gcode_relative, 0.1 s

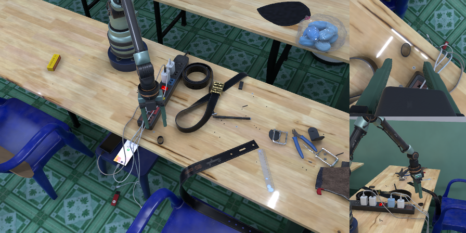R 339 -297 564, 15 -13 -98, -83 -56 -5, 52. Camera 818 -879 1596, -34 50 -80, 86 51 -5

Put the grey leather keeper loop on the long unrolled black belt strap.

G91 G1 X3.7 Y-0.7 Z-4.8 A0.1 B-0.8 C-1.8 S52.0
